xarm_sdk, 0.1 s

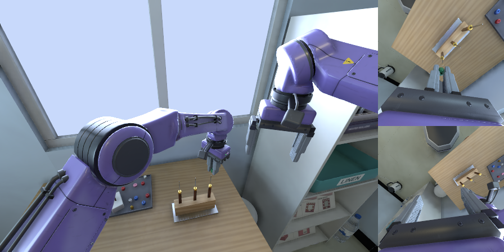R 478 -100 449, 0 0 -100, 0 100 0, 94. L 588 38 242, 0 0 -100, 54 84 0, 14. Base. Camera 138 22 699, 83 21 -51, 24 -97 0
right.set_servo_cartesian([478.4, -100.4, 448.5, 179.8, 0.1, 179.8])
right.set_gripper_position(850)
left.set_servo_cartesian([587.7, 37.6, 241.7, -179.9, -0.1, 147.2])
left.set_gripper_position(127)
base.move(0.0, 0.0, 0.0)

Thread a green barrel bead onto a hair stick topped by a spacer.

left.set_servo_cartesian([588.5, 38.6, 238.6, -179.9, -0.1, 147.2])
left.set_gripper_position(2)
